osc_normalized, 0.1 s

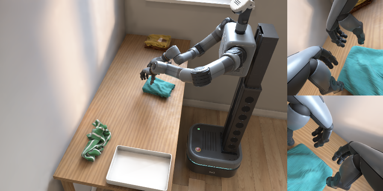R 562 22 98, 9 -2 -100, 99 -10 9, 47, tips 16 15 123, 26 79 125, 6 79 125, -15 79 121. L 587 128 98, 11 -2 -99, -66 75 -8, 47, tips 17 -15 123, 26 -78 125, 6 -79 125, -15 -79 121. Base. Camera 376 1527 1208, 13 -74 -66, -98 -18 1

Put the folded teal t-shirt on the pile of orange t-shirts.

[0.040, -0.012, -0.055, 0.004, 0.022, -0.012, -0.08, 0.000, 0.000, 0.000, 0.000, 0.000, 0.000, 0.000, 0.000, 0.000, 0.000, 0.000, 0.000, 0.043, -0.010, -0.060, 0.004, 0.033, -0.006, -0.09, 0.000, 0.000, 0.000, 0.000, 0.000, 0.000, 0.000, 0.000, 0.000, 0.000, 0.000, 0.000, 0.000, 0.000, 0.000]
